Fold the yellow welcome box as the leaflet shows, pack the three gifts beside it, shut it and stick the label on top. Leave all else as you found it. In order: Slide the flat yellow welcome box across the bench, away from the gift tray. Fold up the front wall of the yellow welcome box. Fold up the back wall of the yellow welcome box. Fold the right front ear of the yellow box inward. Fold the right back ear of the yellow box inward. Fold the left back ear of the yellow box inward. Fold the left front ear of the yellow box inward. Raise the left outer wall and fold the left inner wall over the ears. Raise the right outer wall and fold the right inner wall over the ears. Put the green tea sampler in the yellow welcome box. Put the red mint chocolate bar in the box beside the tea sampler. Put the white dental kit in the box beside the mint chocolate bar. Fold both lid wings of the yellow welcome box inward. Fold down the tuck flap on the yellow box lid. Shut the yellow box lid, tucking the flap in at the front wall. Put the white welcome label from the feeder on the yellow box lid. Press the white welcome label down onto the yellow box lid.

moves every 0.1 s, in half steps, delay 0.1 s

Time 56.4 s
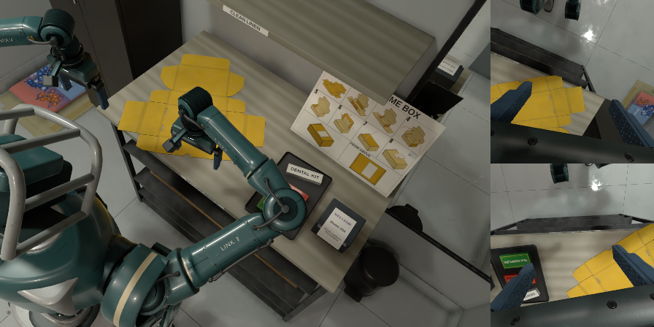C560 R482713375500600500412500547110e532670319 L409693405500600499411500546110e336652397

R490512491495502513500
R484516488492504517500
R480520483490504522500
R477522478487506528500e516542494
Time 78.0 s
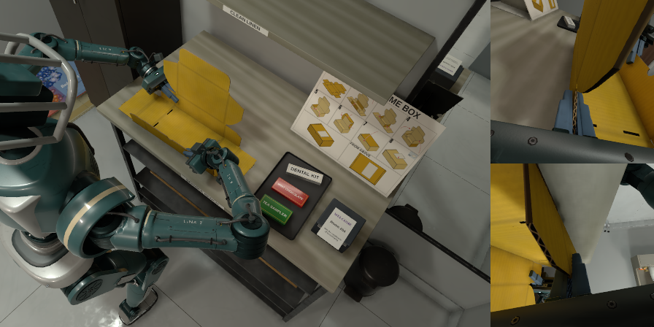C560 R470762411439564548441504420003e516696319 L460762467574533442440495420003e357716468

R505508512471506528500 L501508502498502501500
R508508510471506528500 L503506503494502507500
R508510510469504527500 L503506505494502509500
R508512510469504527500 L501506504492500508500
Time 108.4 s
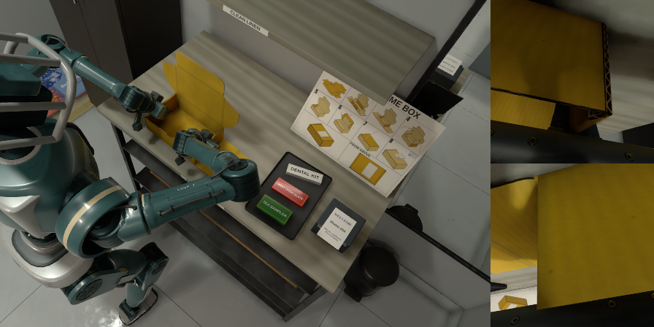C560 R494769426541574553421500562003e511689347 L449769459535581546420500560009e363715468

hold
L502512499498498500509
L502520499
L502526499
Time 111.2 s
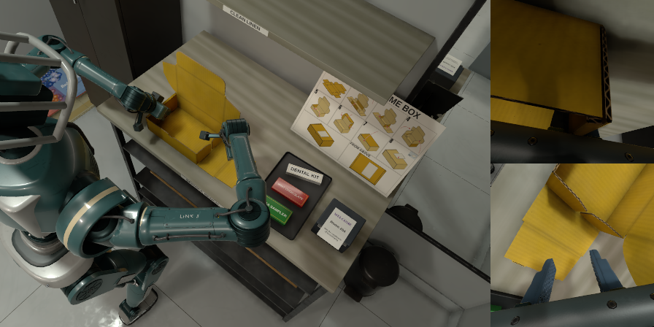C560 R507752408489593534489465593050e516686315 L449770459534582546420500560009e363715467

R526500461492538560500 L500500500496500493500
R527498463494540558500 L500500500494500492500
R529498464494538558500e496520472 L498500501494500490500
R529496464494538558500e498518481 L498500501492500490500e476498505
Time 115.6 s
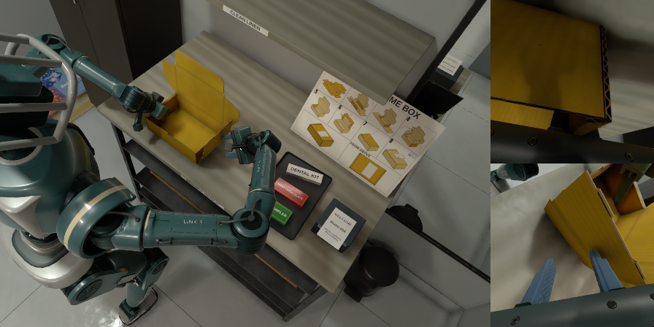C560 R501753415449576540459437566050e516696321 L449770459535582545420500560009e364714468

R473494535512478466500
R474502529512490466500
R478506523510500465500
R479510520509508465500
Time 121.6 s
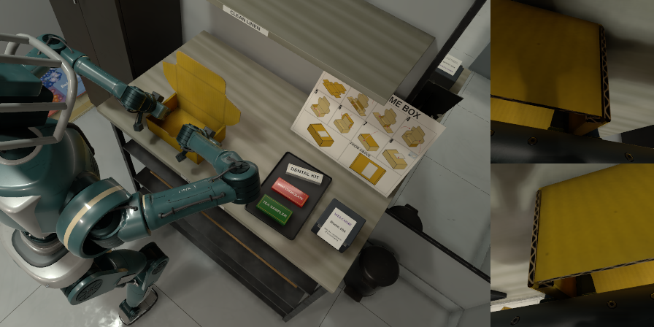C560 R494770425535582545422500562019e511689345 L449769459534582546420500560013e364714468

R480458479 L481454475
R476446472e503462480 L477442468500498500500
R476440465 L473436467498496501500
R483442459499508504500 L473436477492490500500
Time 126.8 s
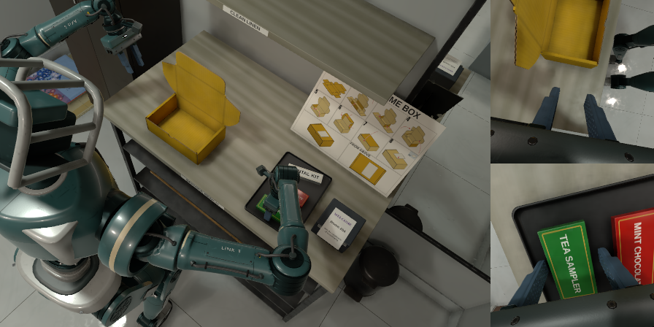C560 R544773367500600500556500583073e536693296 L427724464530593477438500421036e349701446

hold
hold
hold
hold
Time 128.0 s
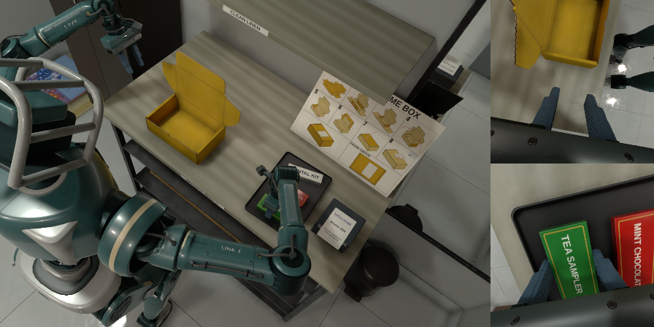C560 R544773367500600500556500583056e536693296 L427724464530593477438500421036e349701446

hold
hold
hold
hold
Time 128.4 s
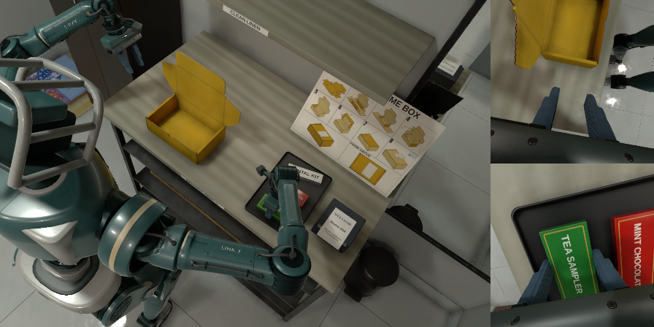C560 R544773367500600500556500583056e536693296 L427724464530593477438500421036e349701446

hold
R495466505500496500500
R486436517500490500500
R466428539500476500500
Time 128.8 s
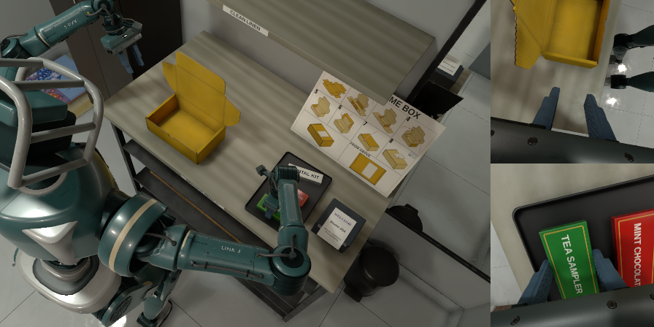C560 R543768368500600500554500584056e536692295 L428724464529593477438500421036e349701446

R448442561498464500500e507470555
R435452579500456500500e507468580
R427458589500450500500e503468587
R422462590500448502500e498470594
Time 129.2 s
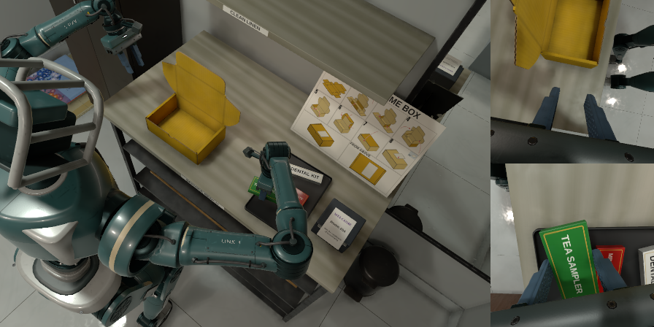C560 R532756381500600500530500595056e537686310 L427724464530593477438500421036e349701446

R422462592500446500500
R422460592500446500500
R418464591500448500500
R415472588500452500500
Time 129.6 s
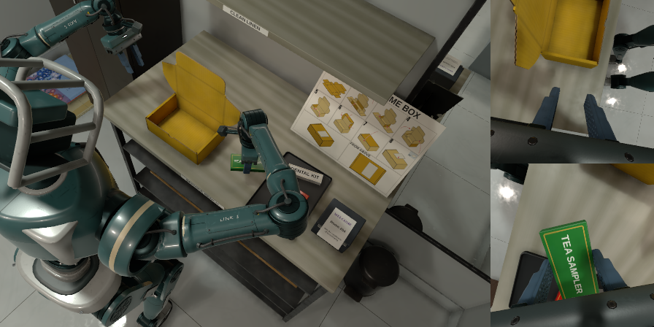C560 R515748400500600499491501600056e534681331 L427724464529593477438500421036e349701446

R409482585502454500500
R406494582501458502500e453490600
R404502580500462502500
R402504579500462500500
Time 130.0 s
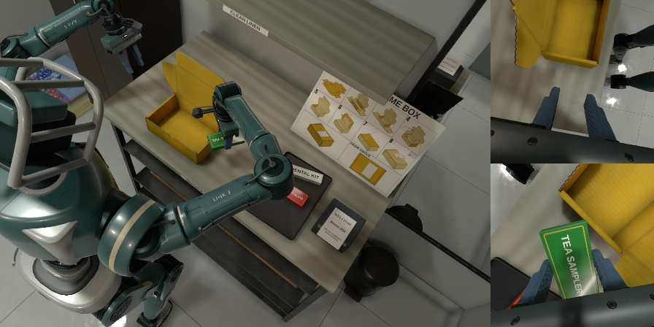C560 R496745417500600499460500592056e524679352 L427724464529593477438500421036e349701446

R401504579502462500500
R401504579502462500500
R401504577502462500500
R406508574500464500500
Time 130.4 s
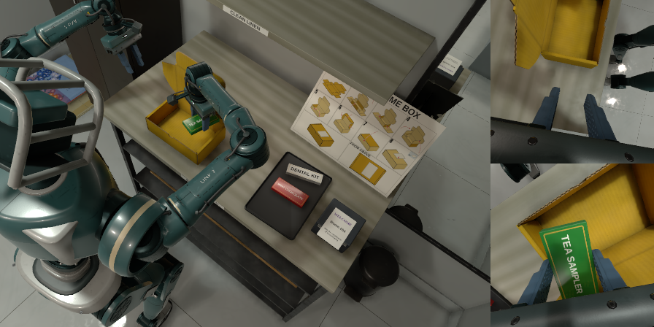C560 R475746434500600499436500577056e509682371 L427724464529593477438500421036e349701446

R414514567502468500500
R436530552502476499500
R461548534502484499500
R481566518500492500500
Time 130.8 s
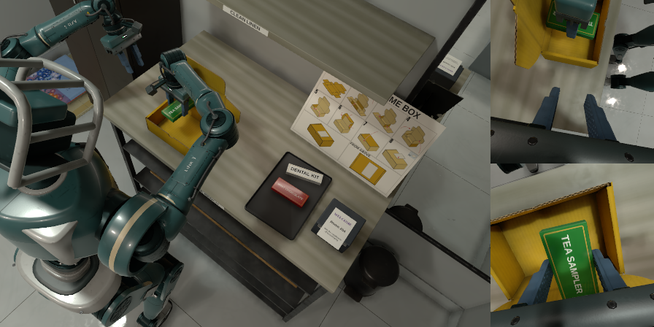C560 R459751446500600500422500562056e494688381 L427724464530593477438500421036e349701446

R497574505
R500572500
R502564500502500500500
R500552500
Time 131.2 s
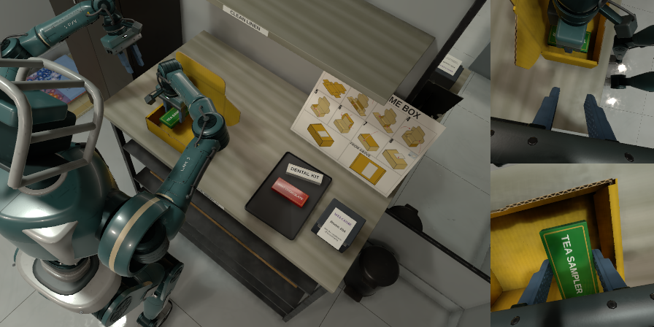C560 R457765448500600499420500560056e491696383 L428724464529593477438500421036e349701446

R500540498
R500522500
hold
hold
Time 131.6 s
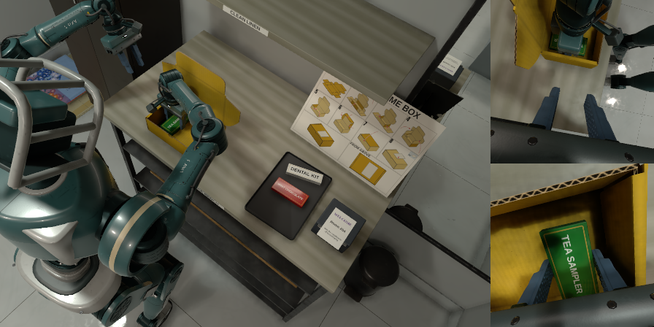C560 R457772448500600500420500560056e491699383 L427724464530593477438500421036e349701446

hold
R500492500500500500507
R500482500
R500456500e504468501
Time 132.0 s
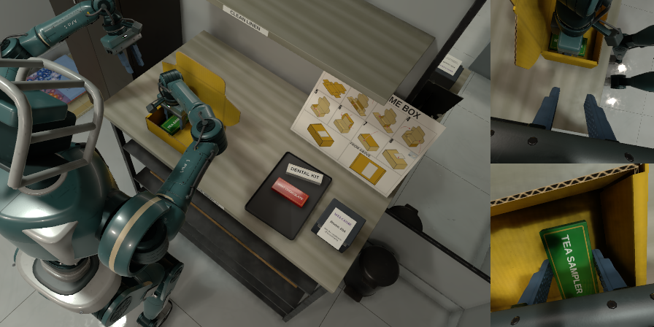C560 R457771448500600500420500560062e491698383 L427724464530593477438500421036e349701446

R502430499
R512410493500504500500
R523410483500508500500
R548430464500518500500
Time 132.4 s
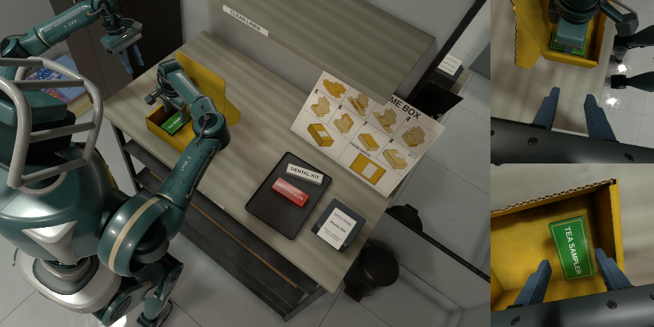C560 R459757447500600500421500561063e495688380 L427724464530593477438500421036e349701446

R571456443500528500500
R591478430500536500500
R597486423500538500500
R599492421498538500500
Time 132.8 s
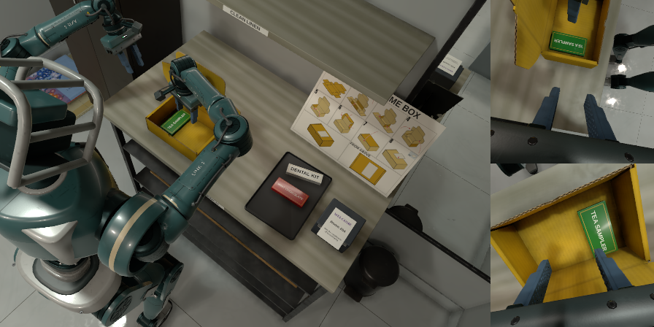C560 R474748435500600501436500576063e513682367 L428724464530593477438500421036e349701446

R602490420498540501500e573482411
R599492421498540501500
R601490422500540500500
R601496424498540500500
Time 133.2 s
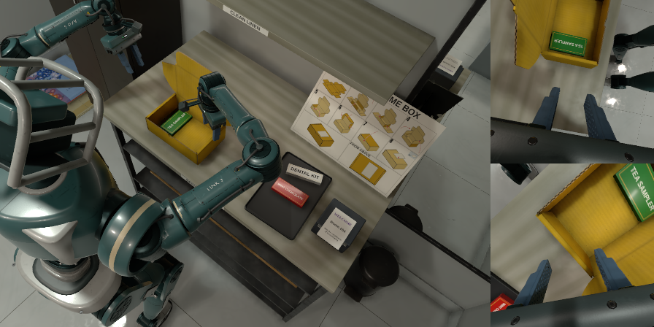C560 R495746418500600500460500592063e527679347 L427724464530593477438500421036e349701446

R602500428498542500500
R605508433498546500500e532506413
R608514438500550500500e524508419
R612518439500554500500e519510422
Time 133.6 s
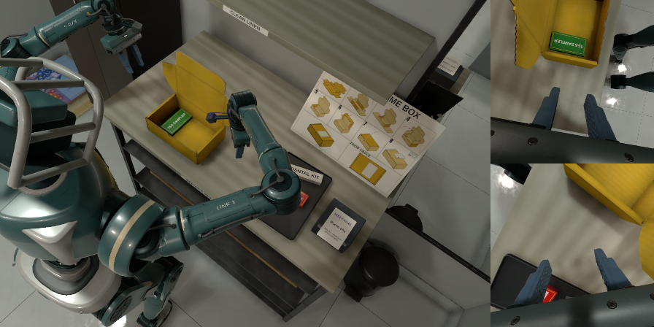C560 R517747404500600500491500600063e535681329 L427724464530593477438500421036e349701446

R613520441498556500500
R613520443499556498500
R611522443499556498500
R611520443500554500500
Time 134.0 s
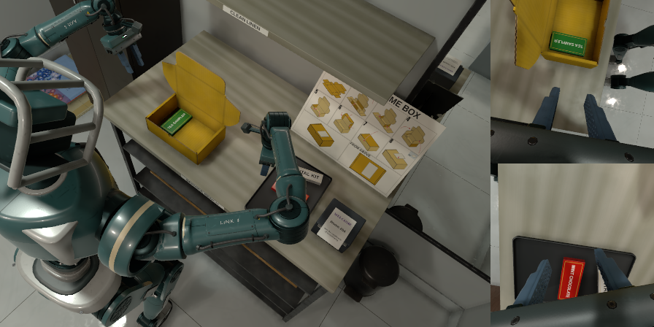C560 R541751391500600500531500595063e537684316 L427724464530593477438500421036e349701446

R604520445500550500500
R566512465500532500500
R524504487
R500498502500502498500
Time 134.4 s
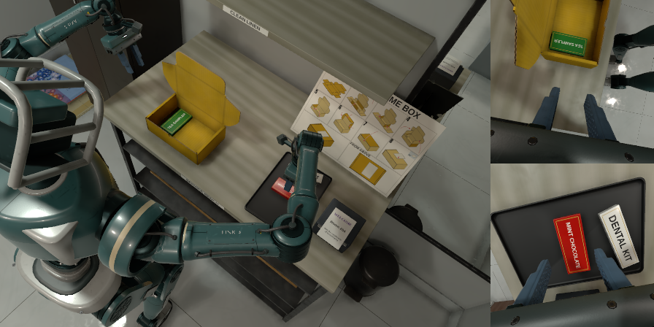C560 R558754382499600500558500582063e537687311 L428724464529593477438500421036e349701446

hold
hold
R500532502500498500504
R501564504
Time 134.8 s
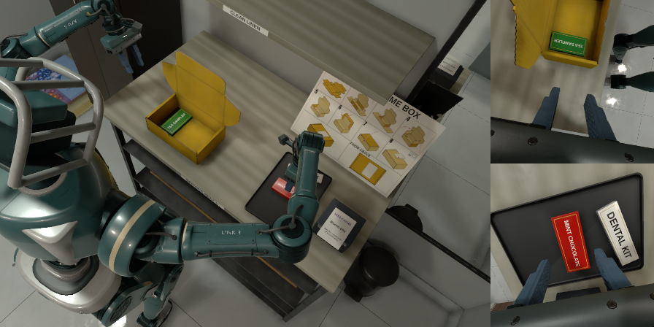C560 R558754383500600501558500582063e537688311 L427724464530593477438500421036e349701446

R501574504498500500500e501516521
R499562504e500512516
R498550501e500512510
R500542500
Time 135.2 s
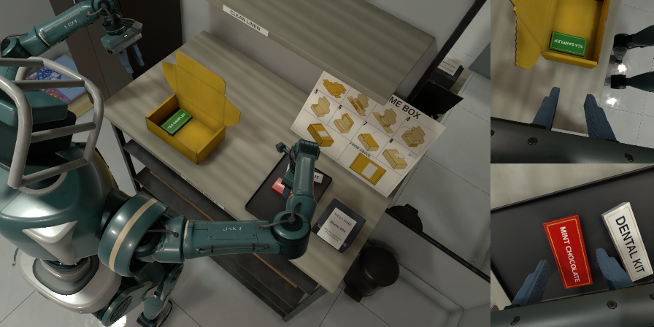C560 R558768384500600500558500582067e538691315 L427724464530593477438500421036e349701446

R502524500
hold
hold
hold
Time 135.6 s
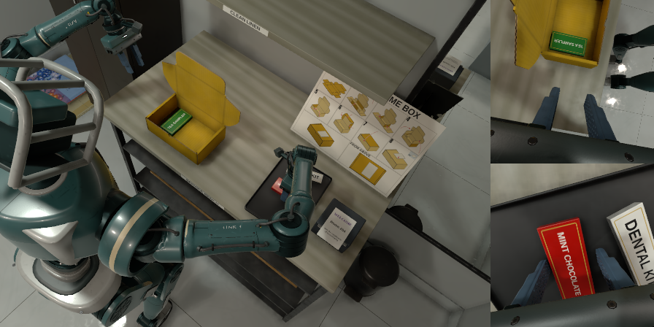C560 R558773384500600500558500582067e538692316 L427724464530593477438500421036e349701446

R500500500500500500480
hold
hold
hold
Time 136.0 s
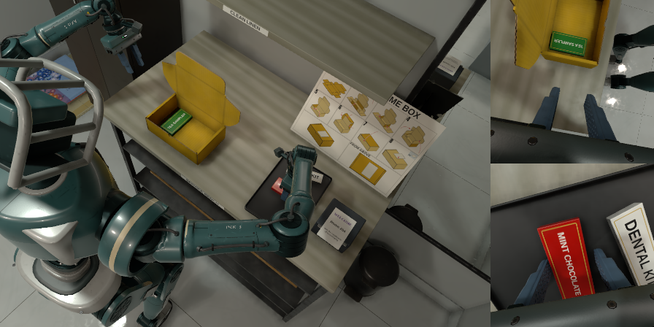C560 R558773384500600500558500582053e538692316 L427724464530593477438500421036e349701446

hold
hold
hold
hold
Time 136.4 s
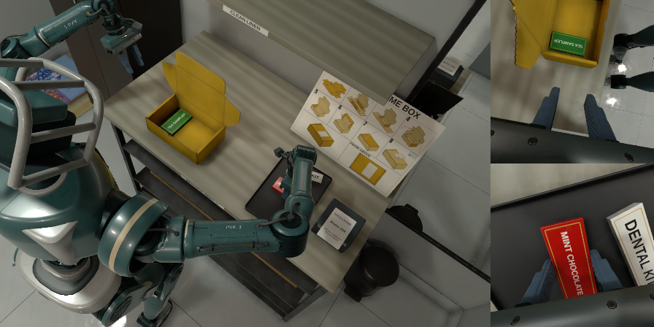C560 R558773384500600500558500582050e538692316 L427724464530593477438500421036e349701446

hold
hold
R491466504500496500500
R477434511500488500500
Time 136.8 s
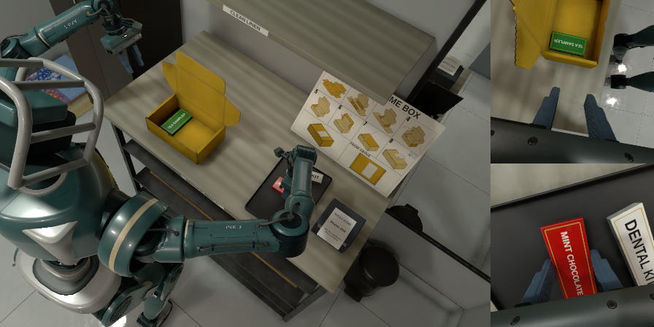C560 R558772384500600500558500582050e538691315 L427724464530593477438500421036e349701446

R450424527500474500500
R422438541500462500500
R401452550500452500500e496476534
R392458554500446502500e493474546
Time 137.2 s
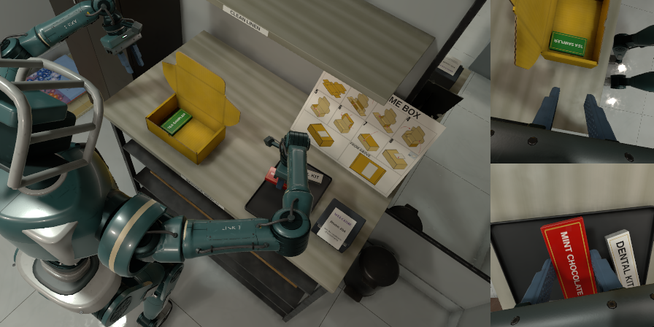C560 R545758390501600500539500592050e537686317 L427724464529593477438500421036e349701446

R385458556500444502500e490476557
R383458558500444502500e486478565
R386460561500444500500e481476569
R388464563502444500500e475476576
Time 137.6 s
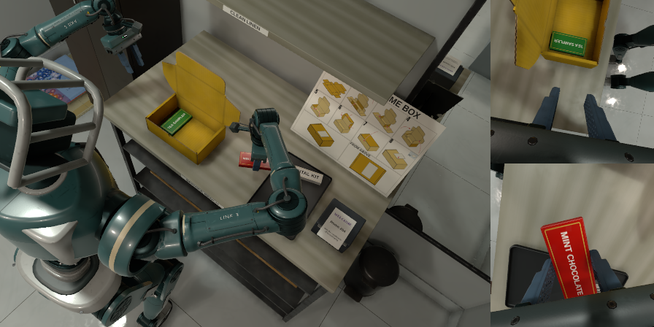C560 R522750401500600499499501600050e534681330 L427724464529593477438500421036e349701446

R391476566502444500500e469486583
R391488574500442502500e458488595
R395500577500444502500
R395504584500444500500
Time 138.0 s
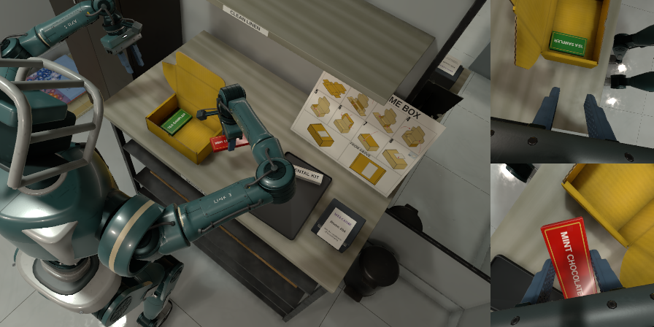C560 R499745416500600499459501591050e526679350 L427724464529593477438500421036e349701446

R398508582502446500500
R402510579502448500500
R420524565502456500500
R441540547500468500500
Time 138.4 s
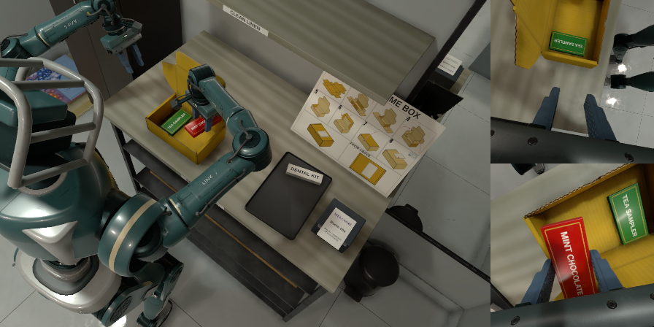C560 R478747432500600500427500569050e512682368 L427724464529593477438500421036e349701446

R469562525500482500500
R489574510
R500576500
R500568500
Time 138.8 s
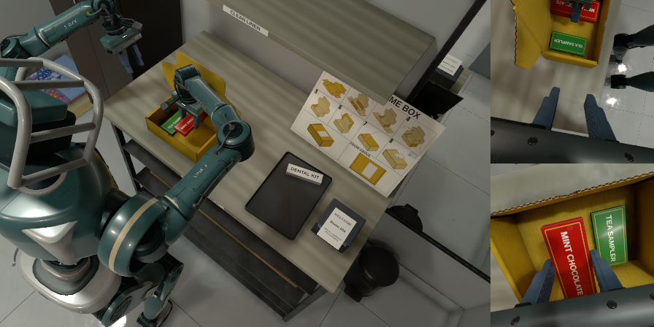C560 R472760437500600499420500560050e508690373 L427724464529593477438500421036e349701446

R497554503
R494536507
R485524511
R480514514
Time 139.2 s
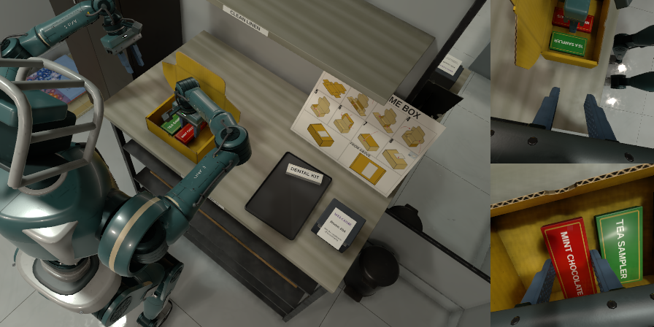C560 R470771438500600500420500560050e505696375 L427724464530593477438500421036e349701446

R485506511
R495502505
hold
hold
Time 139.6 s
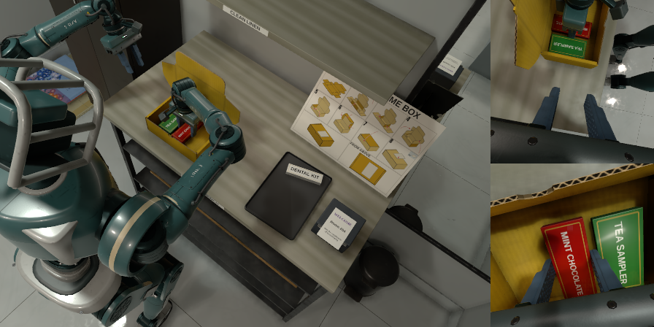C560 R468772440500600500420500560050e503697376 L427724464530593477438500421036e349701446

R500494500500500500510
R500482500500500500507
R500458500e503468497
R502434499
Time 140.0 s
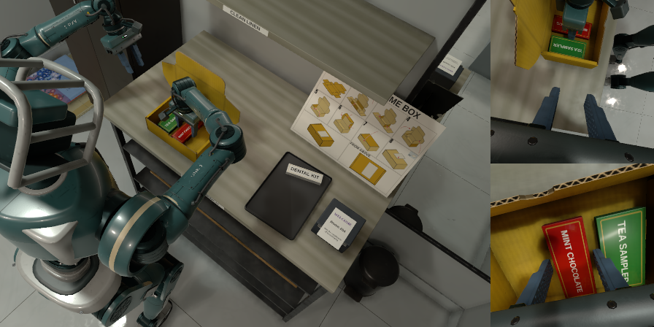C560 R468770440500600500420500560057e504694376 L427724464530593477438500421036e349701446

R508414494500502500500
R518412486500508500500
R543428469500518500500
R564452450500526500500
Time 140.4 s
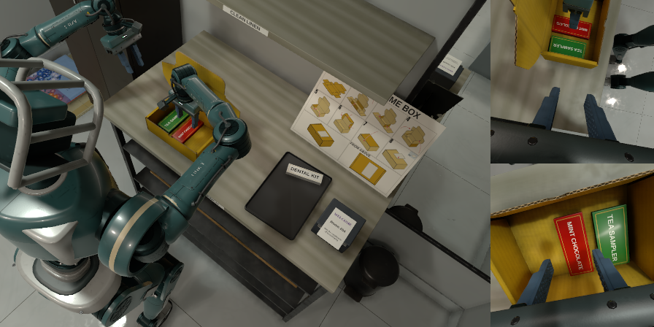C560 R471753438500600500422500563057e509684371 L427724464530593477438500421036e349701446

R584472434500532500500
R592484426500536500500
R595490422500540500500
R595490424498540500500e557488411
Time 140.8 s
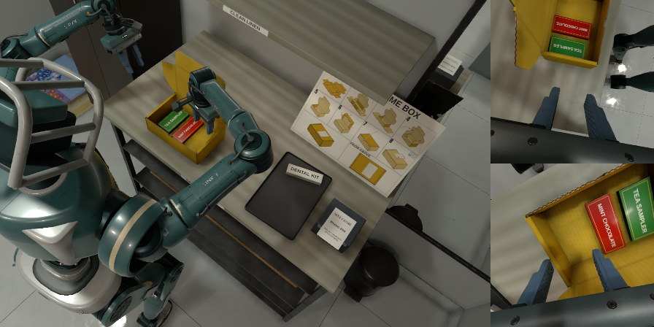C560 R488747424500600501440500580057e524680354 L427724464530593477438500421036e349701446

R598490429498538501500e546488414
R600494438500538502500
R607502450500538500500
R614508464498538500500
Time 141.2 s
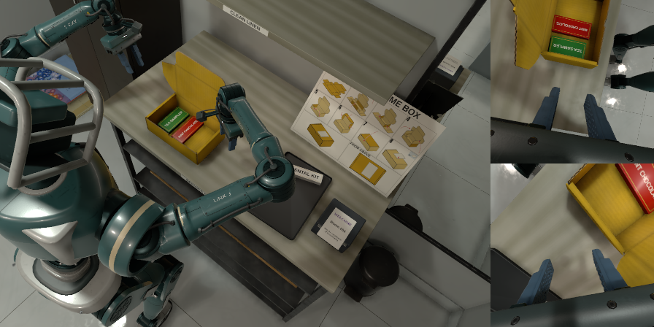C560 R509746410500600501465499594057e532680336 L427724464530593477438500421036e349701446

R617514477498538500500
R621518484498540500500
R621518486499538498500
R623518487500538498500
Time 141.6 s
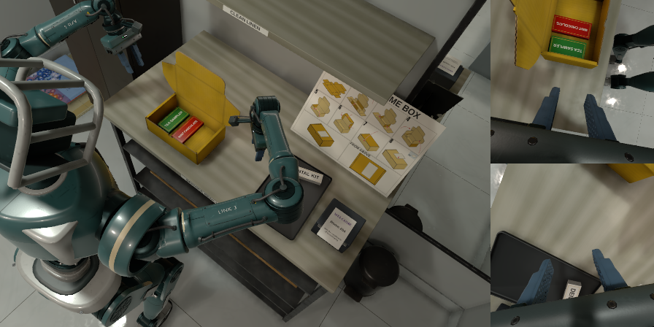C560 R534748405499600500493500600057e535684330 L427724464530593477438500421036e349701446

R621518486500538498500e501512504
R623518487500538500500e498514518
R620516488500538500500e493516529
R614516489500536498500
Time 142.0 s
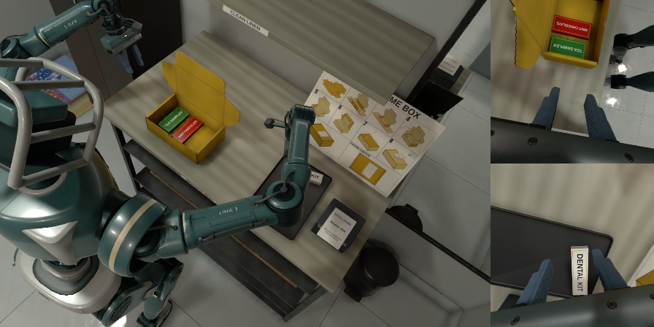C560 R559752402499600500520500598057e534687333 L427724464530593477438500421036e349701446

R572510493500524498500
R525504498
hold
hold
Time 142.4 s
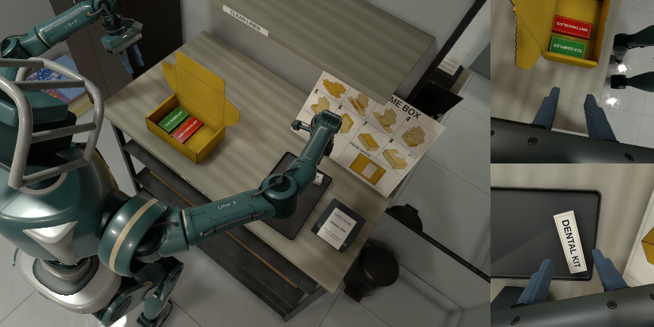C560 R572754401499600500534500594057e533689337 L427724464530593477438500421036e349701446

hold
hold
R500532502500498500495
R500562502
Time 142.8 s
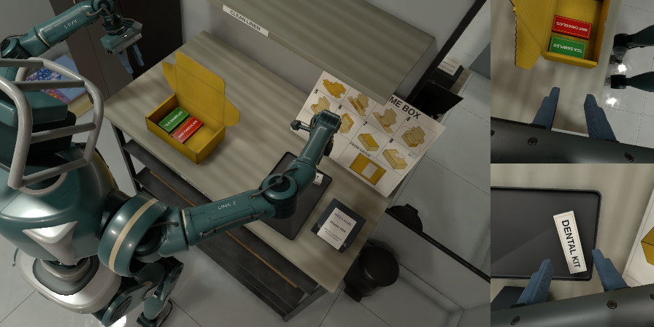C560 R572754401500600500534500594057e533689337 L427724464530593477438500421036e349701446

R500574500
R500564502
R498550501500500498500
R498540500
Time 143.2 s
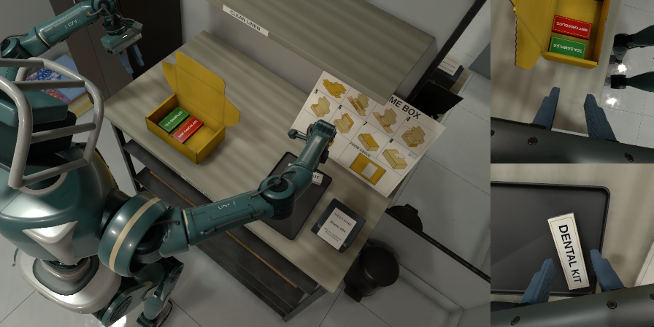C560 R571769402499600500533500594052e533697339 L427724464530593477438500421036e349701446

R500524500
hold
hold
hold
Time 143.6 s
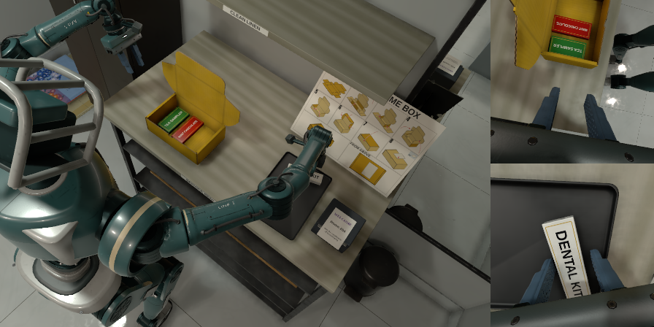C560 R571773402500600500533500594052e532698340 L427724464530593477438500421036e349701446

R500500498500500500481
hold
hold
hold
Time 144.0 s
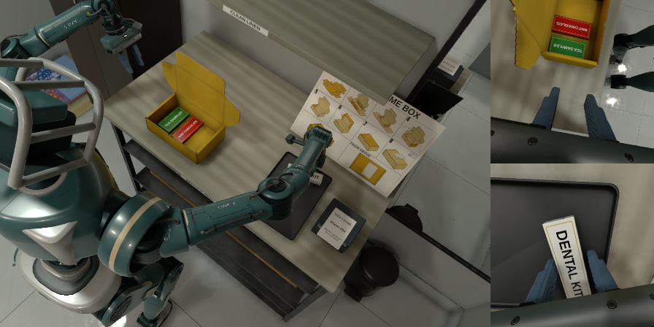C560 R571773401500600500533500594036e532698340 L427724464530593477438500421036e349701446

hold
hold
hold
hold
